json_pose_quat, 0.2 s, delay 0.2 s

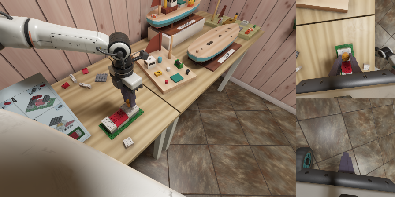R 73 -423 333, 19 -27 -94, -5 -96 26, 0. L 429 255 828, 0 -1 -100, -34 -94 1, 30. Base. Head 25 52. Camera 138 32 1305, 56 26 -79, 42 -91 0
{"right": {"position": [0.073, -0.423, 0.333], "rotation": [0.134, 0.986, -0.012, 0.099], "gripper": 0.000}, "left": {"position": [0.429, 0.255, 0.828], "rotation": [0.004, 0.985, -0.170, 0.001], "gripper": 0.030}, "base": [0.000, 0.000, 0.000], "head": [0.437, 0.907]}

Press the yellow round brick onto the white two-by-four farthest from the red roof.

{"left": {"position": [0.424, 0.260, 0.825], "rotation": [0.003, 0.987, -0.163, 0.003], "gripper": 0.000}}
